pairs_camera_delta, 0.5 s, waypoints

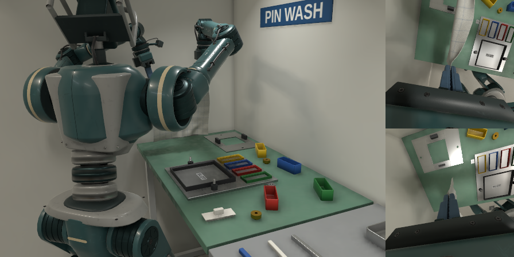R 56 -220 1378, 3 96 29, 34 26 -90, 2. L -163 -189 1300, 28 90 34, 34 24 -91, 2. Base. Camera 484, -4 -96 -27

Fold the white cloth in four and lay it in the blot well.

R: position x=+0 y=+0 z=+0 rotation rx=+0.0 ry=-0.1 rz=+0.0 grip=-2 | L: position x=+0 y=+0 z=+0 rotation rx=+0.0 ry=-0.1 rz=+0.0 grip=-1 | base forward=+0 left=+0 turn_left=+0.1
